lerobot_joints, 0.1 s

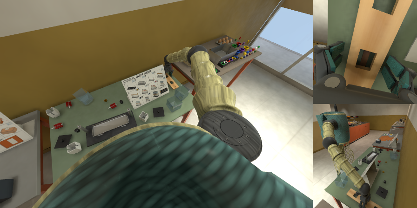R joints 82 45 45 44 -52 -53 -6, 829 -679 761, -1 0 -100, 10 99 0, 100. Torso joints 801. Base. Head -34 57. Camera 108 -40 1636, 45 -30 -84, -56 -83 0
{"j1.pos": 81.5, "j2.pos": 44.7, "j3.pos": 45.2, "j4.pos": 43.5, "j5.pos": -52.4, "j6.pos": -53.0, "j7.pos": -5.7, "grip.pos": 89, "t1.pos": 801.4, "forward.pos": 0.0, "left.pos": 0.0, "turn_left.pos": 0.0, "pan.pos": -34.3, "tilt.pos": 57.2}

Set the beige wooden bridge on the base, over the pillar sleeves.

{"j1.pos": 81.5, "j2.pos": 44.7, "j3.pos": 45.2, "j4.pos": 43.5, "j5.pos": -52.4, "j6.pos": -53.1, "j7.pos": -5.7, "grip.pos": 56, "t1.pos": 801.4, "forward.pos": 0.0, "left.pos": 0.0, "turn_left.pos": 0.0, "pan.pos": -34.2, "tilt.pos": 57.2}
